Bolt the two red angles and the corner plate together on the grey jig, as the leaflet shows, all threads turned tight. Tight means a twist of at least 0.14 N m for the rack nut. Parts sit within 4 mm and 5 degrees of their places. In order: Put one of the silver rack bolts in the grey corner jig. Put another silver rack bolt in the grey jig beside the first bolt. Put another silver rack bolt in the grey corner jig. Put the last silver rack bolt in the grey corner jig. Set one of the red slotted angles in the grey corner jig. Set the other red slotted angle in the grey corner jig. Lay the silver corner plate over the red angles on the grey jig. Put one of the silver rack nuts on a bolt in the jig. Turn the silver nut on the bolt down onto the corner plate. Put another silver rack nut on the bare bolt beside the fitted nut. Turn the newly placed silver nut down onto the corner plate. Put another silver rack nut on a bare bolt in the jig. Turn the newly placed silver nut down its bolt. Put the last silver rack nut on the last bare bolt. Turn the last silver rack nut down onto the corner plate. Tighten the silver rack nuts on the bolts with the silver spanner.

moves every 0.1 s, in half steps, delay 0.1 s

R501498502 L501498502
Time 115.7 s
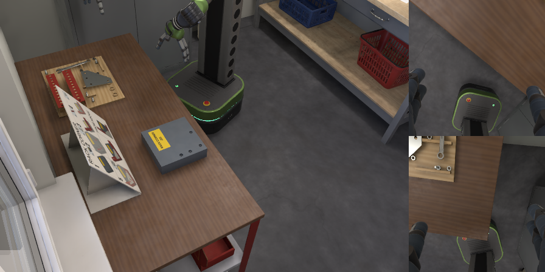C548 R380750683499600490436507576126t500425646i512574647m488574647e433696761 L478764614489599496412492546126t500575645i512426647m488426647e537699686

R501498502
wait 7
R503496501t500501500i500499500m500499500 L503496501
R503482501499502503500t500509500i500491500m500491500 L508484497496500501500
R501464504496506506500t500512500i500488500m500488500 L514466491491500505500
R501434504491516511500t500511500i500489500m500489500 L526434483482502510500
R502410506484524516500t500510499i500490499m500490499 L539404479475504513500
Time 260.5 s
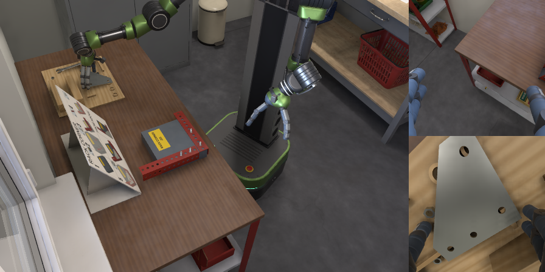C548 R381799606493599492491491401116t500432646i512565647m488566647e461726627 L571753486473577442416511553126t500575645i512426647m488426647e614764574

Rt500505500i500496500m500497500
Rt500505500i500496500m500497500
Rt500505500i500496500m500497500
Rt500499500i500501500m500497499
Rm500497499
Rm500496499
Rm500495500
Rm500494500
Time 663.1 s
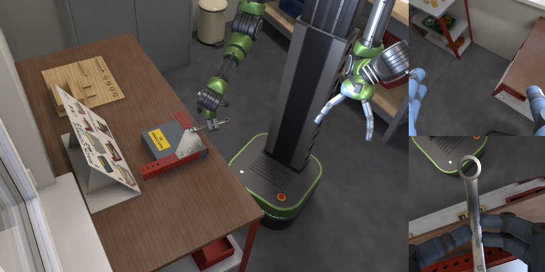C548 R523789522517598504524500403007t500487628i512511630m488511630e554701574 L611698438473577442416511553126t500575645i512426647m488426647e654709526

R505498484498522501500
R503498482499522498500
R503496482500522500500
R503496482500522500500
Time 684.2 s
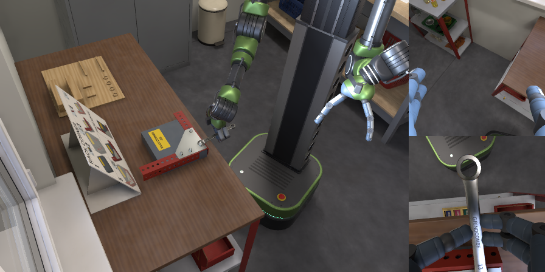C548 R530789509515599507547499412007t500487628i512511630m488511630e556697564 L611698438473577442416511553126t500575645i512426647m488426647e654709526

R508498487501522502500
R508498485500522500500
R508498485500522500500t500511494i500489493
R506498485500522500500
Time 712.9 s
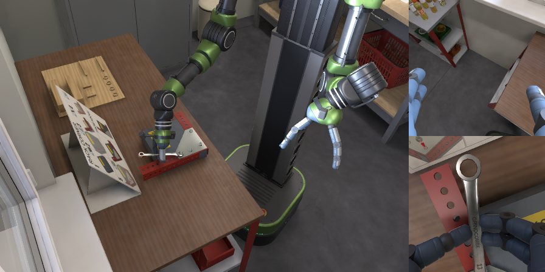C548 R471788481484599498480499598007t500486628i512511629m488511630e526707565 L582698413473577442416511553126t500575645i512426647m488426647e624709501

hold
hold
hold
hold
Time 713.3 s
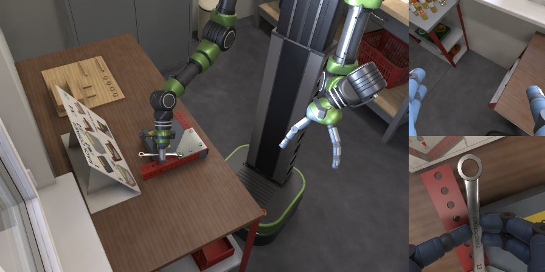C548 R471788481484599497477499597007t500486628i512511629m488511630e526706565 L582698413473577442416511553126t500575645i512426647m488426647e624709501

R499500509500508500500
R497500516500516500500
R496502520500522500500
R497500522500524500500
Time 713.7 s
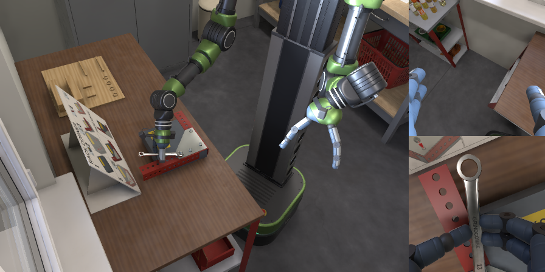C548 R471788481484599498481499598007t500486628i512511629m488511630e526707565 L582698413473577442416511553126t500575645i512426647m488426647e624709501

R498500520500518500500i500491495
hold
hold
hold
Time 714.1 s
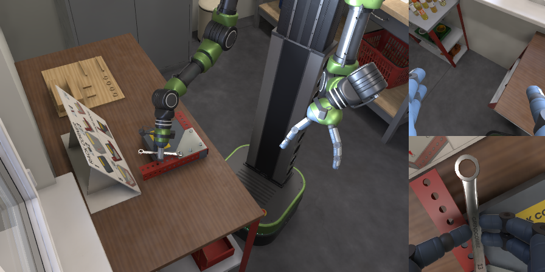C548 R470788483484599499489499599007t500486628i512511629m488511630e528707567 L582698413473577442416511553126t500575645i512426647m488426647e624709501

hold
R501502502499490498500
R503504495499480498500
R500504494499480498500
R496502493
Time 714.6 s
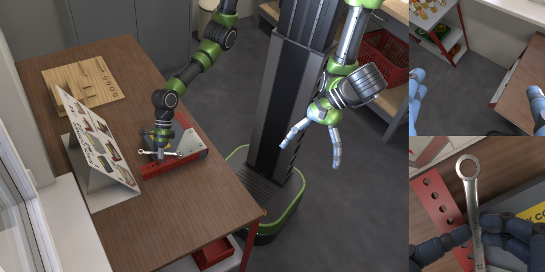C548 R470788483484599499487499599007t500486628i512511629m488511630e527707567 L582698413473577442416511553126t500575645i512426647m488426647e624709501

R487500494
R480498492
R478496490
R479496492
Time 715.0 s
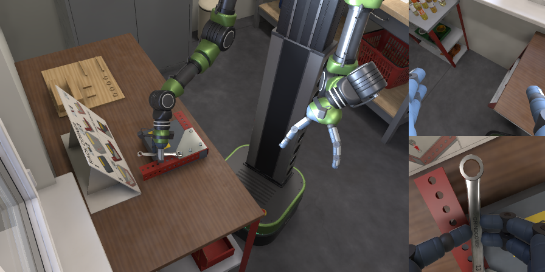C548 R469789481485599498481499598007t500486628i512511630m488511629e525706565 L582698413473577442416511553126t500575645i512426647m488426647e624709501

R485496494
hold
R498496501
hold
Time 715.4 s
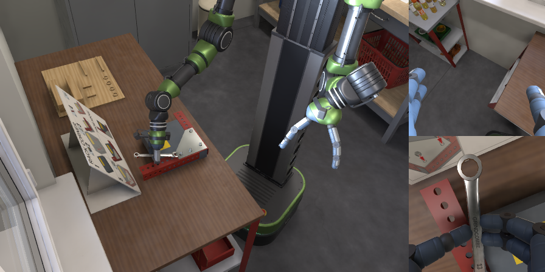C548 R466789480485599498481499598007t500487628i512511630m488511630e523705562 L581698413473577442416511553126t500575645i512426647m488426647e624709501

hold
hold
R501486502501496502500
R501472502499492503500
R501450502497480505500
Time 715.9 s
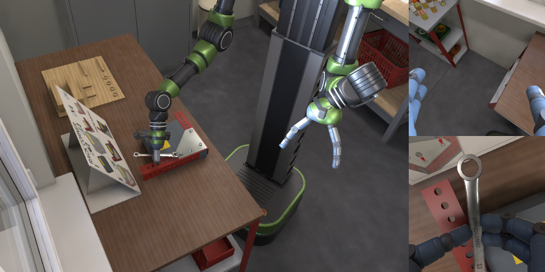C548 R466788480485599498481499598007t500487628i512511630m488511630e523705562 L582698413473577442416511553126t500575645i512426647m488426647e624709501

R503438503496468508500
R501430504495458510500
R501430504494452513500
R501434504494450513500
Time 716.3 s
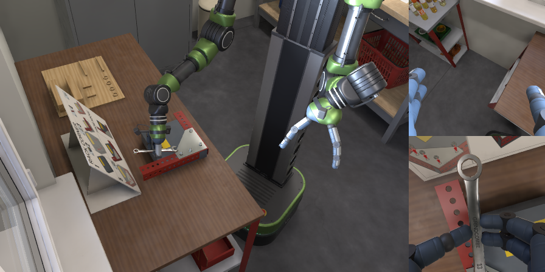C548 R466780480482598494468500595007t500487628i512511630m488511630e525706565 L582698413473577442416511553126t500575645i512426647m488426647e624709501

R499436504494450515500
R499440504497450516500
R499444504499448517500
R499446504499448517500
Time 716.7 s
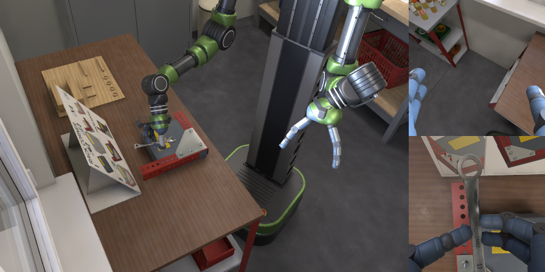C548 R466771480477596486445499583007t500487628i512511630m488511630e526707568 L582698413473577442416511553126t500575645i512426647m488426647e624709501

R499446504501450516500
R499448504502450518500
R499448504502450518500
R497450505504450520500
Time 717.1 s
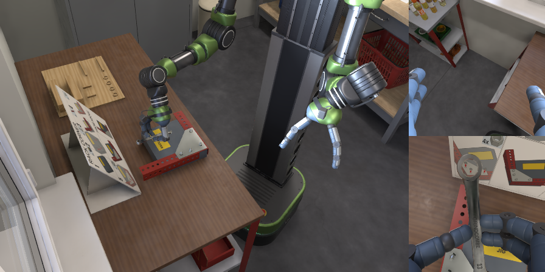C548 R466763480473594479425493566007t500487628i512511630m488511630e526707568 L582698413473577442416511553126t500575645i512426647m488426647e624709501

R496448508504450520500
R496448508505452522500
R494448508507452521500
R490450509508452523500
